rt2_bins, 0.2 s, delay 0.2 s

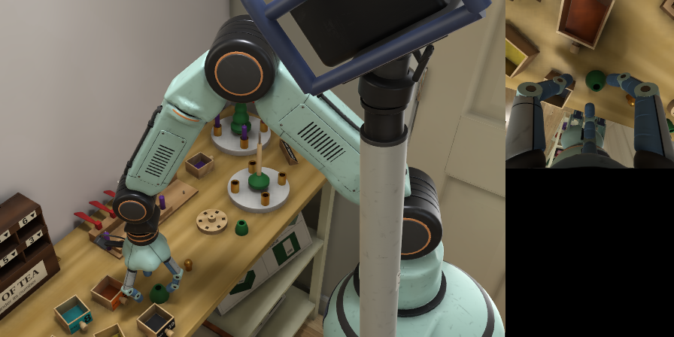R 390 198 834, -1 -1 -100, -8 -100 1, 58, tips 0 -38 147, 32 18 147, -32 18 147. Base. Camera -197 725 1815, 41 -63 -65, -83 -55 1

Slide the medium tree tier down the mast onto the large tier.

0 128 128 116 128 128 128 177 128 135 128 121 124 128 135 124 128 128 128 128
